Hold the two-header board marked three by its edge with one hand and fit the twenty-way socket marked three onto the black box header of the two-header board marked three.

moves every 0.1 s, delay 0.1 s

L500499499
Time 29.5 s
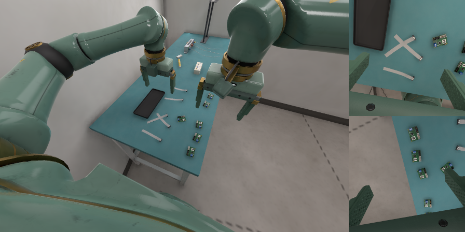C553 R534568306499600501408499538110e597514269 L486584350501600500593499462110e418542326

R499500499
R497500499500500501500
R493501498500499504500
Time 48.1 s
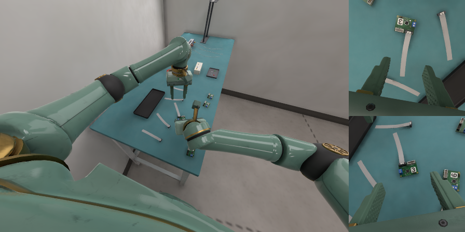C553 R515611329491567574599500512070e589572269 L507606358500599486401498487050e448565326

done
